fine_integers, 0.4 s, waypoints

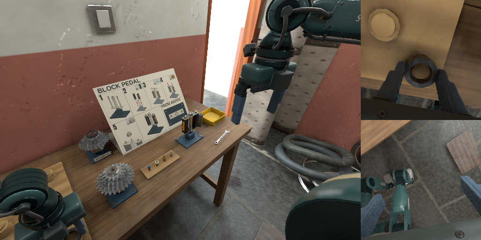R 335 -344 304, 0 0 -100, 0 -100 0, 110. L 373 152 38, 1 1 -100, 30 -96 -1, 44. Base. Camera 110 -37 509, 75 -34 -56, -41 -91 0
33504,-34444,30394,31414,-11,-2,11000,37273,15220,3809,-30991,-4681,-126,4420,0,0,0

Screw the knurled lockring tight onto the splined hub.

33495,-34443,30400,31415,-9,-1,11000,37606,14751,8135,-30736,-6160,-140,3473,-7,10,1
